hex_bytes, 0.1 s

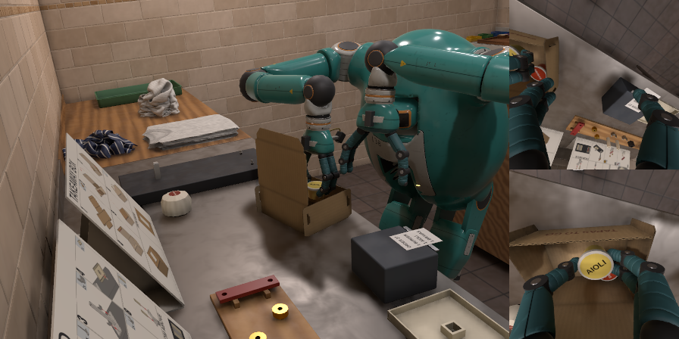R 105 469 1063, -9 99 -6, 58 0 -81, 35, tips 0 -26 145, 12 26 146, -12 26 147. L 215 389 932, -12 98 -13, 73 0 -68, 116, tips 0 67 145, 12 -66 146, -12 -66 146. Base. Camera 542, -3 36 93, 100 10 0

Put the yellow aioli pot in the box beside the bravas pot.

80C8038A7800800800D6D80080080080080080080080080080080080080080080014A800800800800800800800800800800800800
